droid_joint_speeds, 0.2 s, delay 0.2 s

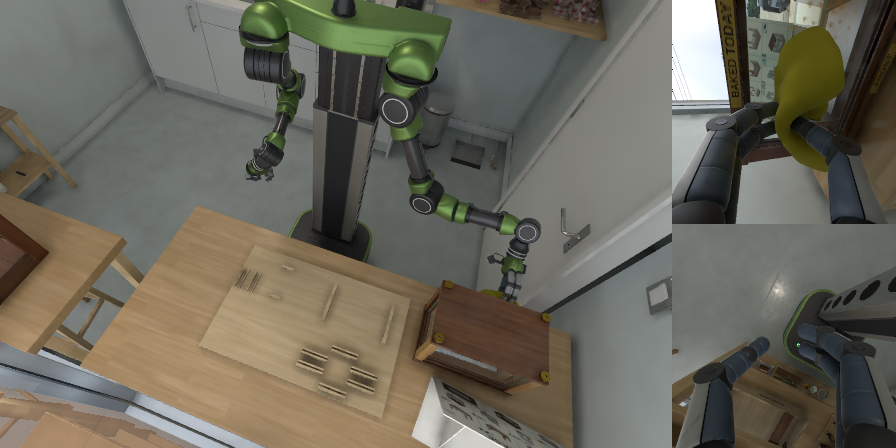R joints -10 -51 135 -40 -86 -118, 111 -295 836, -33 -13 -93, -56 83 8, 31, tips 0 -25 145, 12 24 146, -12 24 147. L joints 80 22 85 35 -97 -71, 370 733 992, 97 2 -26, -26 0 -97, 6, tips 0 11 144, 12 -12 146, -12 -10 145. Torso joints 646. Base. Camera 979 303 2038, -53 -14 -83, -35 94 6

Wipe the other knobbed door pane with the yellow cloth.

[-0.01, 0.00, 0.00, 0.00, -0.01, 0.01, 0.75, 0.000, 0.000, 0.000, 0.000, 0.000, 0.000, 0.000, 0.000, 0.000, -0.09, -0.34, 0.47, -0.01, -0.06, 0.15, 1.00, 0.000, 0.000, 0.000, 0.000, 0.000, 0.000, 0.000, 0.000, 0.000, 0.000, 0.000, 0.000, 0.00]
